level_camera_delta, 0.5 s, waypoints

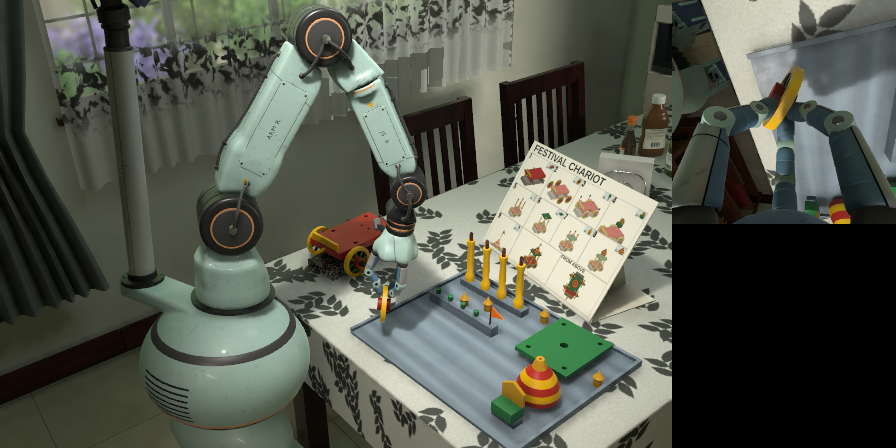R 59 843 1271, -19 98 2, 98 19 -11, 7, tips 0 -16 147, 7 6 146, -7 6 145. Base. Camera 961, -3 47 88, 100 6 0

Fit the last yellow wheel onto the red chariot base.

R500486501500500500493t500506497i497496498m504496497
